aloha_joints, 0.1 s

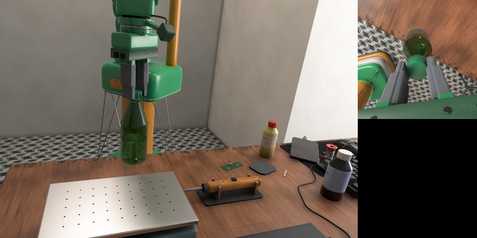R joints -22 15 -13 16 19 23 127, 609 421 174, 0 0 -100, 100 -7 0, 30. Camera 1068 755 330, -84 -41 -36, -46 88 8
[-0.378, 0.259, -0.219, 0.280, 0.330, 0.403, 2.218, 0.32]

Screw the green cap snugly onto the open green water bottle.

[-0.383, 0.259, -0.216, 0.281, 0.326, 0.401, 2.149, 0.00]
